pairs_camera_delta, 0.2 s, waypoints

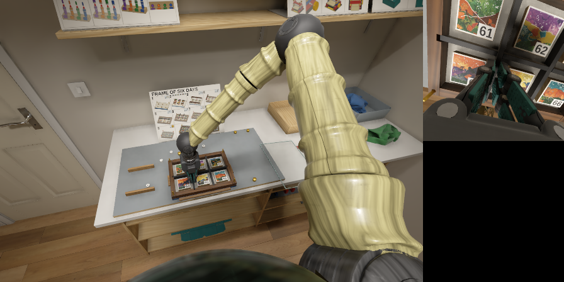R -92 171 886, 1 71 70, 97 -17 16, 7. Base. Head -24 44. Camera 1651, 0 -72 -70

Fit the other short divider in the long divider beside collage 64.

position x=-1 y=+3 z=-1 rotation rx=-0.5 ry=-0.4 rz=+0.3 grip=-7 | base forward=+0 left=+0 turn_left=+0.0 | head pan=+0.1 tilt=+0.0
